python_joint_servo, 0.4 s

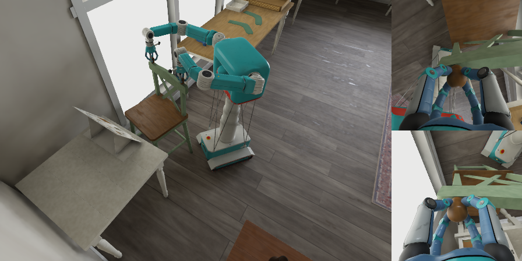R joints 82 66 -66 68 94 -97 -49, 554 -423 279, 0 0 -100, 36 93 0, 26, tips 0 -19 122, 21 0 122, 0 21 122, -19 0 122. L joints 104 9 -70 71 -82 94 50, 408 -98 285, -1 0 -100, 84 -55 -1, 28, tips 0 20 123, 21 0 123, 0 -22 123, -21 0 123. Torso joints 406. Base. Camera 764 1134 1302, -22 -58 -78, -94 35 1
right.servo_j([1.433, 1.159, -1.158, 1.195, 1.642, -1.691, -0.851])
right.gripper.move(0.026)
right.move_thumb(0.000, -0.019, 0.122)
right.move_index(0.021, 0.000, 0.122)
right.move_middle(0.000, 0.021, 0.122)
right.move_ring(-0.019, 0.000, 0.122)
left.servo_j([1.815, 0.163, -1.221, 1.237, -1.426, 1.638, 0.868])
left.gripper.move(0.028)
left.move_thumb(0.000, 0.020, 0.123)
left.move_index(0.021, 0.000, 0.123)
left.move_middle(0.000, -0.022, 0.123)
left.move_ring(-0.021, 0.000, 0.123)
torso.move(0.406)
base.move(0.000, 0.000, 0.000)

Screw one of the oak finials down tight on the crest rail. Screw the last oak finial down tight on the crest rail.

right.servo_j([1.462, 1.176, -1.193, 1.210, 1.666, -1.678, 0.045])
right.gripper.move(0.011)
right.move_thumb(0.000, 0.008, 0.105)
right.move_index(-0.016, 0.000, 0.094)
right.move_middle(0.000, -0.016, 0.095)
right.move_ring(0.018, 0.000, 0.094)
left.servo_j([1.805, 0.161, -1.190, 1.241, -1.448, 1.663, -0.011])
left.gripper.move(0.014)
left.move_thumb(0.000, -0.001, 0.112)
left.move_index(-0.008, 0.000, 0.106)
left.move_middle(0.000, 0.007, 0.107)
left.move_ring(0.005, 0.000, 0.108)
torso.move(0.403)
